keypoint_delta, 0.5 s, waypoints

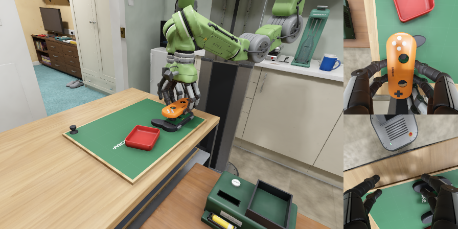R 22 307 707, 1 100 -4, 65 -4 -76, 90, tips 18 -53 147, 18 53 147, -18 54 148, -18 -53 147. L 44 273 578, 0 100 0, -82 0 57, 49, tips 18 32 146, 18 -33 146, -18 -33 146, -18 33 146. Base. Camera 346, 3 47 88, 100 -6 0

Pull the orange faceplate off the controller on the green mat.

R502497495498497509497505509t500500500i500500500m500499499r500500500 L500492498512501493488501510t500471490i500542483m500542482r500458483 B500500500
